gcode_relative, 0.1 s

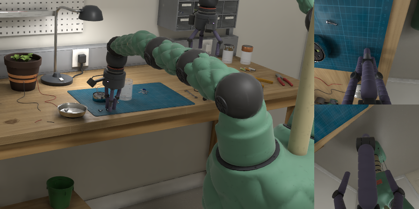R 615 -176 255, 0 0 -100, 0 -100 0, 102. L 777 109 20, 11 0 -99, -89 -44 -10, 17. Camera -836 1050 719, 76 -55 -34, -56 -83 8

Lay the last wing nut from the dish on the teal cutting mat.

T2 G91 G1 X-0.2 Y7.3 Z16.0
